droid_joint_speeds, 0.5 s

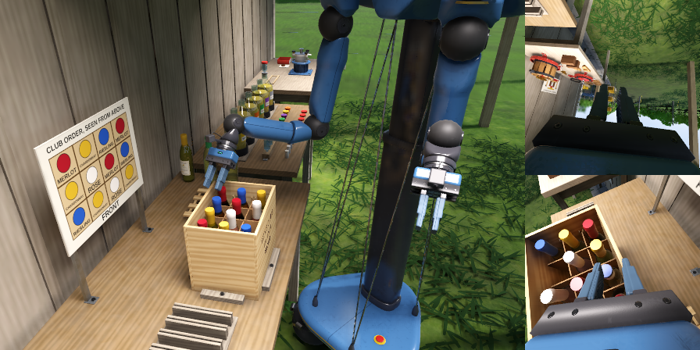R joints 20 2 104 31 -74 136, 568 -277 289, 64 29 -71, 41 -91 0, 35. L joints 26 -11 142 0 -79 0, 444 391 433, 71 34 -62, -43 90 -1, 20. Torso joints 812. Base. Camera 1138 699 922, -55 -69 -47, -77 63 -2

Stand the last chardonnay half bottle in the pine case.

[0.50, -0.03, 0.03, 0.04, -0.04, -0.06, 0.53, 0.00, 0.00, 0.00, 0.00, 0.00, 0.00, 0.79, 0.000, 0.000, 0.000, 0.000]
